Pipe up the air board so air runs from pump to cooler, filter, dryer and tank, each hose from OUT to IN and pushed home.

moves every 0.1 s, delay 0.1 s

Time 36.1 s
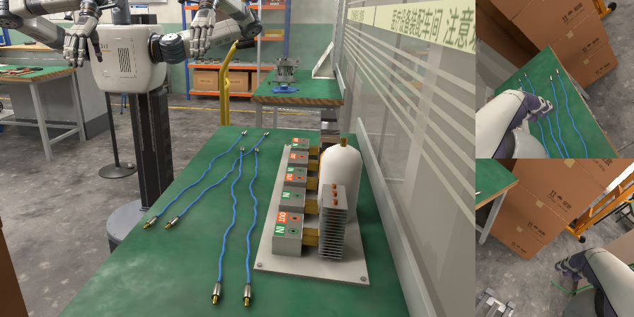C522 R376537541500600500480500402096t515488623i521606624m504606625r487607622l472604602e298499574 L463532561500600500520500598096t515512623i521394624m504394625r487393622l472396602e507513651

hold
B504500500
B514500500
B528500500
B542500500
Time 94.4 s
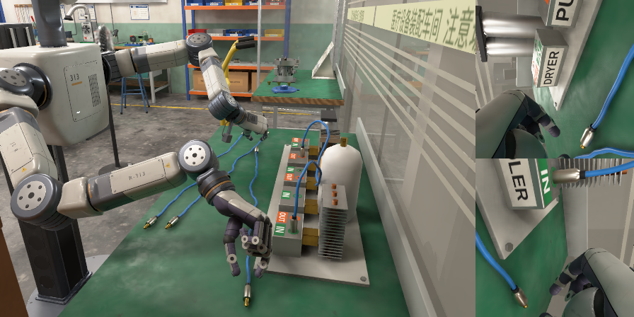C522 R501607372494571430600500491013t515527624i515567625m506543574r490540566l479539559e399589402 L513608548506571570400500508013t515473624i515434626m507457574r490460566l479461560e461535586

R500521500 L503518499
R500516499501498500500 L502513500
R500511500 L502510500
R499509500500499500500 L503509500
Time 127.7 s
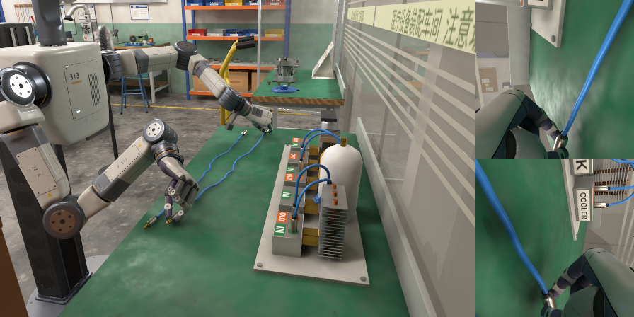C522 R458611430475571434593499463002t515535624i516559626m506545563r490542556l478541551e388622446 L525611593527571565407501538002t515465624i516441626m506455563r490458556l478458551e439542630

R520457496502499492500i503484494 L508456497494491495500i502514495e501486497
R524454494502499491500t502514495 L509454496493488494500i502513495e503486495
R527451493502499490500 L511451495493487492500e504484493
R529451493502500489500 L511452495493487492500
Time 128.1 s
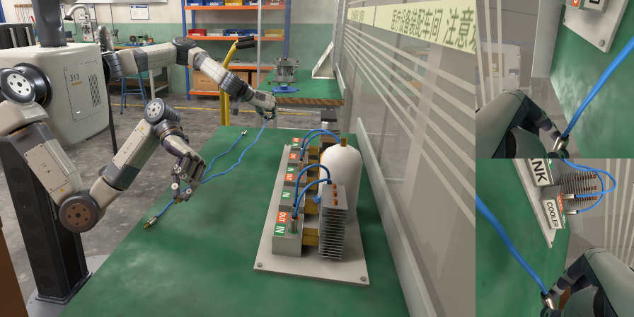C522 R467594429483575436593490464003t515534625i516558626m506545562r490543556l478542551e402616446 L528593592524575562404511525003t515466624i516442626m506455563r490457556l478458551e440536629

R530453494502501489500 L511453495492486493500
R532455495503502489500 L512456493492486493500
R536462496503505490500 L515462491492485494500
R540468497504508491500e531466507 L518468488492485495500
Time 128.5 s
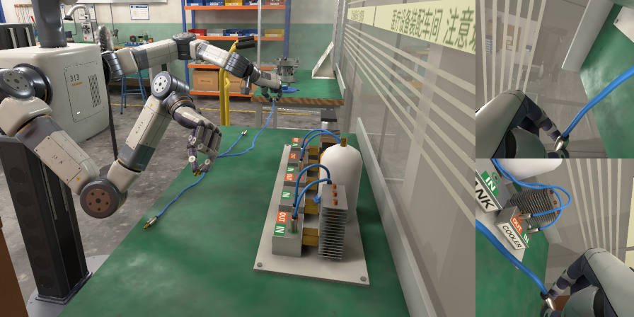C522 R479575426493579439590478462003t515534624i516558626m506545562r490543556l478542551e416605448 L532576590521579558403522505003t515466624i516442625m506455563r490457556l478458551e443532624

R545475499506512492500t502517494e531461500 L521474485491484495500
R549479500507514492500t503520493i503482493e531455496 L522479483491483495500
R551483500507516492500t503522491i503479491e530452497 L522483481491483496500
R551484501507516492500t503525490i503476489e528447499 L522484481491484496500
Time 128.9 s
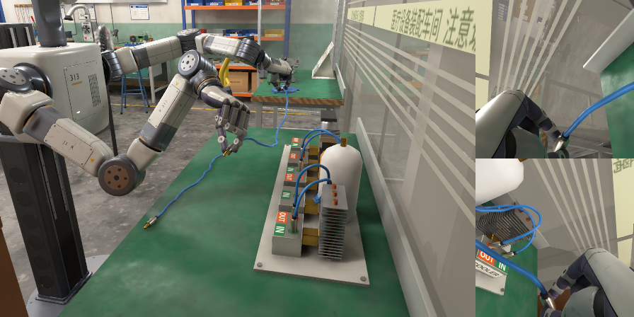C522 R497566426492584447579473445003t515534624i517558626m506545562r490543556l478542551e428587448 L540566584514584552406527480003t515466624i516442625m506455563r490457556l478458551e451528611

R548486502508516492500t504527488i504473487e525444500 L521486481489484496500
R543489504509515491500t504529487i505471486e520446503 L518489481488485497500
R534496508511512490500e515457507 L514495480487488497500
R527502513513509490500e509469508 L510502478485491496500
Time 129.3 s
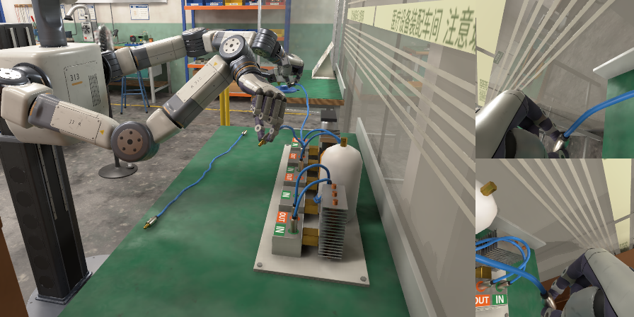C522 R515561428491590458562473427002t515535624i517558626m506545562r490543556l478542551e437566450 L548561575507591540414526456003t515466624i516442625m506455563r490457556l478458551e457527596

R519509518515506489500t505529487e505485506 L506508477483493496500
R515512521516505489500e500495503 L503512476482495496500
R512515521516504488500t505526489i504473487e500503501 L502514476482496496500
R511515520516504489500t504518494i502481493e499505501 L502515476481496496500
